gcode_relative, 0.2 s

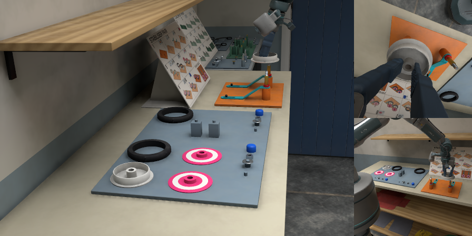R 280 -651 152, 26 -8 -96, 34 94 1, 24. Base. Camera 818 1022 536, -10 -93 -34, -99 13 -5

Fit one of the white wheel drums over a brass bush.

G91 G1 X-13.6 Y-12.4 Z-7.1 A0.0 B0.0 C0.0 S0.0
